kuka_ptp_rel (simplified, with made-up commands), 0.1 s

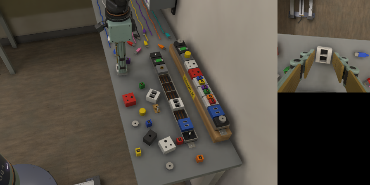R joints -25 35 113 0 32 29, 658 298 56, 0 0 -100, 6 100 0, 53. Torso joints 28. Base. Camera 532 -459 817, 16 60 -78, 97 -25 1

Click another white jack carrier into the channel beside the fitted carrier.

PTP_REL {A1 0.01, A2 0.14, A3 0.11, A4 0.00, A5 -0.26, A6 -0.01}
